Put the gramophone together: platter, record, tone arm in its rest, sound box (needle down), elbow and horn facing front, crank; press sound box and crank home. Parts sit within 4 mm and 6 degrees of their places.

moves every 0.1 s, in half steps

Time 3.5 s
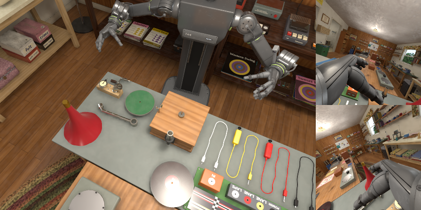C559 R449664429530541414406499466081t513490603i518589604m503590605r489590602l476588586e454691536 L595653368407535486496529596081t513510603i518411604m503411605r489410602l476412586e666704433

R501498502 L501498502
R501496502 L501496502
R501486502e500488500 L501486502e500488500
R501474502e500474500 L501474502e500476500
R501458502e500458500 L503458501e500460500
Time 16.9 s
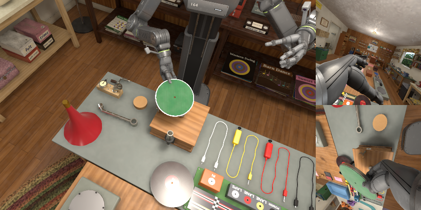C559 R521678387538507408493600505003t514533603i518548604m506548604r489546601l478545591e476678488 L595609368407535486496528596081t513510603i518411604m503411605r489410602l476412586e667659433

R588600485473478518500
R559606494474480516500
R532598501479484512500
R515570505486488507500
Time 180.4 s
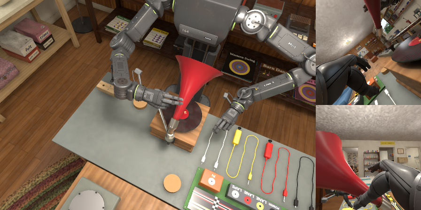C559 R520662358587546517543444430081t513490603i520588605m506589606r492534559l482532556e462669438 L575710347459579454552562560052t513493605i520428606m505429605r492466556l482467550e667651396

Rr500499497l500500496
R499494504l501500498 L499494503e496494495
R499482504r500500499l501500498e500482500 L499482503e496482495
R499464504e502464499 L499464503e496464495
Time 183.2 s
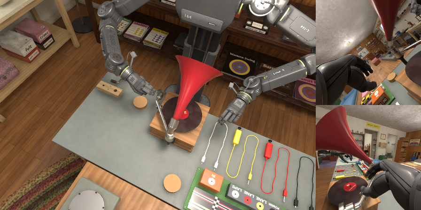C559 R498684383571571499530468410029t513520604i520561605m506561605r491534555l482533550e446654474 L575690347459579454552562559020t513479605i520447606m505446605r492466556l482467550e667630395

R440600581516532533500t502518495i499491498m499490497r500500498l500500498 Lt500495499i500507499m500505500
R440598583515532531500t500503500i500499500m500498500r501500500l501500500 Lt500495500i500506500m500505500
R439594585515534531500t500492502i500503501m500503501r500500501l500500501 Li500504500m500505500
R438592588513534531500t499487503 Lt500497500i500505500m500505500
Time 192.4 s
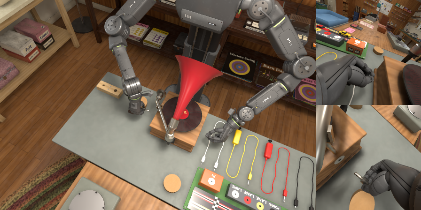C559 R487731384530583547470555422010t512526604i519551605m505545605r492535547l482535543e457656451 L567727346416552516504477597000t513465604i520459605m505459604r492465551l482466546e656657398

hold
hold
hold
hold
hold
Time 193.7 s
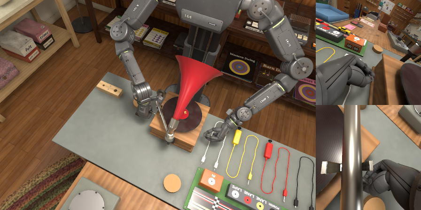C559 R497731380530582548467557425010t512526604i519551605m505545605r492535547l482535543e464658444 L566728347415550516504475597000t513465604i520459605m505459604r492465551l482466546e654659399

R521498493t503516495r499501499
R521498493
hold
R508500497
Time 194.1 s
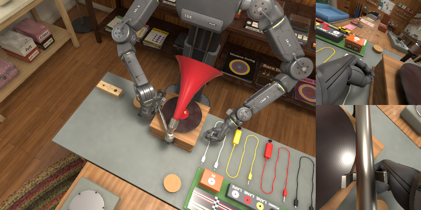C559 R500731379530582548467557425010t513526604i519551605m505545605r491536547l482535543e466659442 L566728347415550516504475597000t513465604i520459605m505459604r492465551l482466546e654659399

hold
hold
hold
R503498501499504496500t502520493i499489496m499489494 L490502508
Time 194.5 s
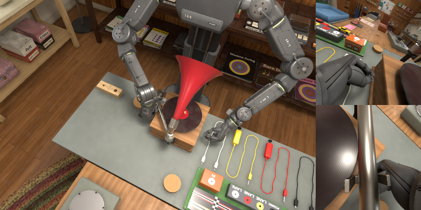C559 R500732379530582548467557425010t513526604i520551605m505545605r491536547l482535543e466659442 L566728347415550516504475597000t513465604i520459605m505459604r492465551l482466546e654659399

R506498500495506491500t504530486i498484493m499485490r500500501 L481506511
R509498497492512484500t504532485i497483493m500484490 L472510516
R511498496488516479500t505532484m501484490e490506519 L472510516
R512498498487518477500r500500499 L477508513
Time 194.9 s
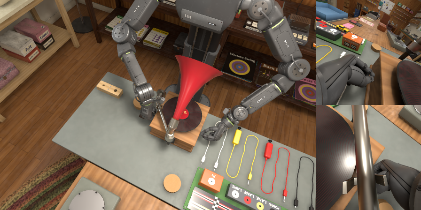C559 R502731378540581543467556424008t512527604i518551605m505544604r491536548l482535543e465660444 L562729349415550516504475597000t513465604i520459605m505459604r492465551l482466546e653661399

R510498499488518479500t504529487m499486491 L486504509
R513498495492512484500t504522492i500487495m499489494l500501499 L489500506
R516498492t504523491i500485494m499488493 L489500506
R518498491t504526488i499484493m499487492 L488498508
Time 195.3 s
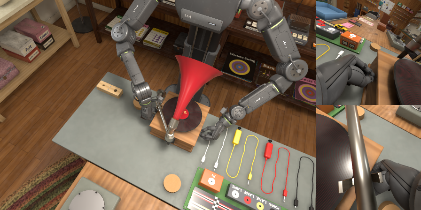C559 R504732377549579537466556424008t512527604i520551605m505543604r491536547l481536542e464661447 L560730350415550516503475597000t512465603i520459605m505459605r492465551l482466546e651662399

R520496491499502498500t505530486i497483493m498486491 L488498508
R522496490t506532484i497482492m499486490 L484500510t502486495i498508497m499507497l500500501
R524494489t507532484m499486491 L483500511t504475487i496514493m499513492r499500499l500501500
R526494489t506533483i497484493m499488492 L481500511t505470482i495517491m498515490r499499498l500500499
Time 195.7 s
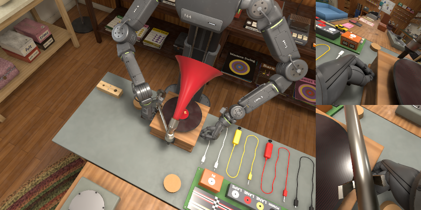C559 R504732377549579537465557425007t512526604i522549604m505542603r491536546l481536542e465661446 L560730350415551515502475597000t513461603i520459605m504461604r492465551l482466546e651662399

Lr500500498
Lt505474484m499513491r500499498l500499498
Lr500499498
Ll500499498
hold
R522492490t507531485i499486494m500490494 L484500514t504477486i496514492m499512492r500499498
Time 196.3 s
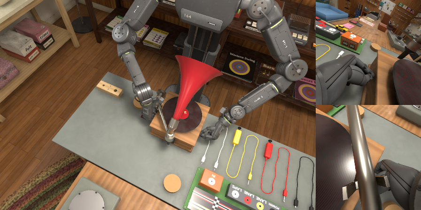C559 R505732376549579537465557425007t510526604i518549604m504542602r491536546l481536542e466662446 L560730349415551515502475597000t513459602i519460605m505461604r491464548l482465543e651662399

R514492493t506529487i499487495m500491495 L489500510t502485492i498509496m499508496l500499498
R508492497t506526489i499488496m500492496 L496500508t500494496i500505498m499503498r500499498
R500492500t506525490i499489496m501493497 L499500504t499503500i501501500m499499501r500499498
R497492503t506524491i499489496 L504498501t499503500i500501500m499499501r500500501l500501501
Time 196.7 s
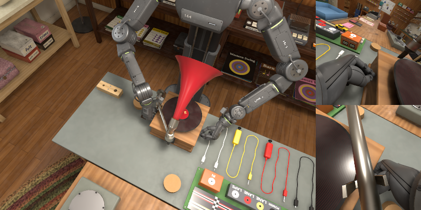C559 R505732377549579537466556425007t510526604i519550605m505542604r491536546l481536542e465662446 L560730350415550516503475597000t513462602i521459605m504460604r492463545l481464541e651662399

R494494502t505523491i499489496m501493496 L513494495t499503500i499500500r500501503l501501503
R496492501t503522492 L522490490r500502504l501502503
R496492501t502521492i499489496 L531488487m500499500l501501503
L531486487r500501502
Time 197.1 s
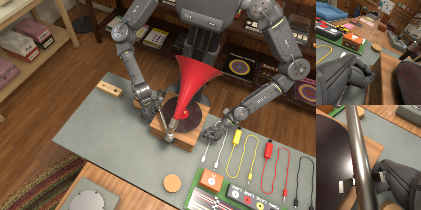C559 R504732377549579537466556425007t512527604i520551605m506543604r491536546l481536542e464662447 L564729348415550516503475597000t512464602i520459605m504460605r492465549l482466545e653661399

L523490492i501500500
R496494499t502519493 Lr500500501l500500501
hold
hold
Rt501519493
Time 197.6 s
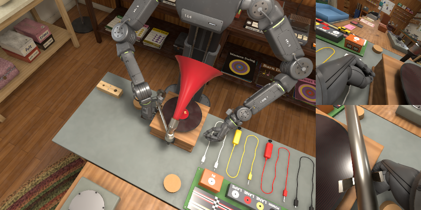C559 R504732377550579537466556425007t512527604i521551606m506543604r491536546l481536542e464662447 L566728347415550516504475597000t512464602i521460605m504460605r492465551l482466546e654659399

hold
Rt501515495i498492497m499494497 Lm499499501
Rt500505499i499497499m499498499 Lt499505501i500495502m500494502r500500501l500500501
Rt500499500i500501500m500501500 Lt499514501i501487502m499485502r500501503l501501502
Rt500499500i500501500m500501500 Lt499519501i501481501m500481501r500501504l500501503
Rt500499500i500502500m501502500 Lt500515501i501482501m501485500r500501504l500501503
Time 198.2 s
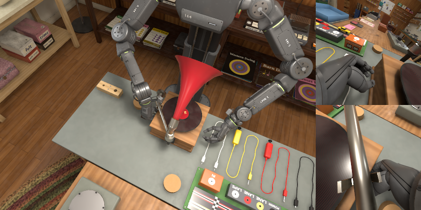C559 R504732377550579536466556425012t512524605i521553606m506545605r491536546l481536542e464662447 L566728347415550516504475597021t511478603i522446607m503444606r492466554l482467548e654659399

Rt500498500i500502500m500502499 L501498502i499490499r500500502l500501502
Rt500495499i500505499m500507499r500499501l500499501 Lr500500501l500500501
Rt501489499i500510499m501518499r500499503l501498502
Rt501490500i500509500m499520500r500499506l501498505 Lt501500500m500500499
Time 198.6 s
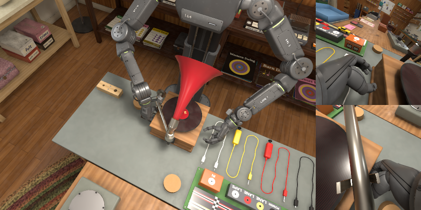C559 R504731377549579536466556424029t512517604i520560605m507557604r491535548l482534544e464661447 L566728347415550516504475597032t512483604i521439606m505439606r492466555l482467550e654659399

Rt500495501m499512501r500499505l500499503 Lt501499501i499500500m501501499
Rm499503501
Rt500501500r500500502l500499503
R497496503r500500502l501499504 L503496501t500499500
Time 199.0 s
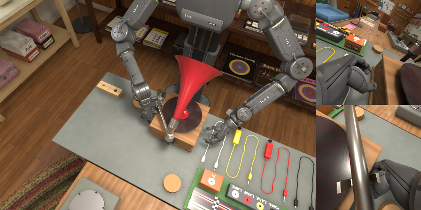C559 R504731377549579537466556424037t512515605i520564605m506564605r491534553l481533548e464661447 L566728347415550516504475597031t513483605i520439606m506440605r492466555l482467550e654659399

R487486500 L518482498
R475474496i499500500r500500502 L536468494
R464466496 L552454490
R460464500 L559448487
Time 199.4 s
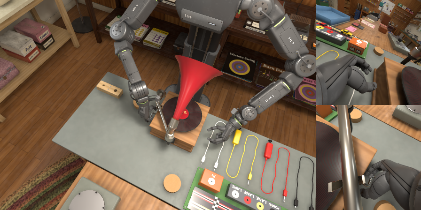C559 R500728376549579537466556424036t513515604i520564605m506564605r492534555l482532550e463660447 L571723346415550516503475597030t513482604i520439606m506440605r492466555l482467550e657656399

R454466508 L563444486
R448468516 L563444486
R435466527 L561444487
R424464536 L557448488
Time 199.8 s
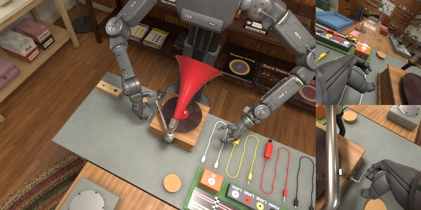C559 R493724378549579536466556424036t513515604i520564605m506564605r492534555l482532550e458657450 L580716343415550516503475597030t513482604i520439606m506440605r492466555l482467550e664646399

R419464542e452470545 L542462493
R425468540
R447478530
R470486517
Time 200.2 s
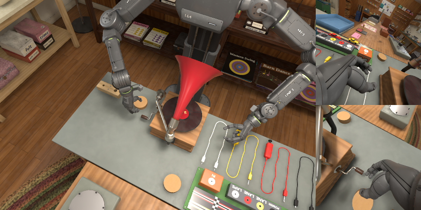C559 R481719383549579536466556424036t513515604i520564605m506564605r492534555l482532550e451653457 L585711342415550516504475597030t513482604i520439606m506440605r492466555l482467550e667641400

hold
hold
hold
hold
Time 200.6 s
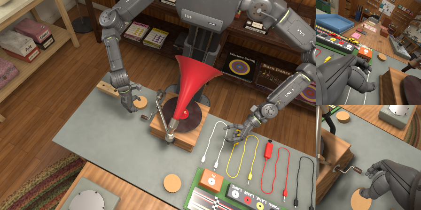C559 R480718384549579537466556424036t513515604i520564605m506564605r492534555l482532550e450652458 L585711342415550516504475597030t513482604i520439606m506440605r492466555l482467550e667641400

hold
hold
hold
hold
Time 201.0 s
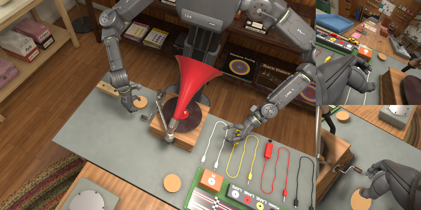C559 R480718384549579537466556424036t513515604i520564605m506564605r492534555l482532550e451652458 L585711342415550516504475597030t513482604i520439606m506440605r492466555l482467550e667641400

hold
hold
hold
hold
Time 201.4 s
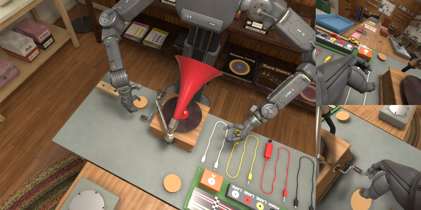C559 R480718384549579537466556424036t513515604i520564605m506564605r492534555l482532550e451652458 L585711342415550516504475597030t513482604i520439606m506440605r492466555l482467550e667641400

done
